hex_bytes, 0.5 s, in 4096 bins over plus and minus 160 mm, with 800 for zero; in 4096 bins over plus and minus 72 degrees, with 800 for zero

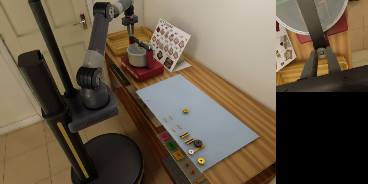R -94 577 1372, 0 100 0, -86 0 -51, 21. Base. Camera 841, -5 65 76, 100 7 0

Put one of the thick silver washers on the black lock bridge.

8018078CB800800800FFF800800800
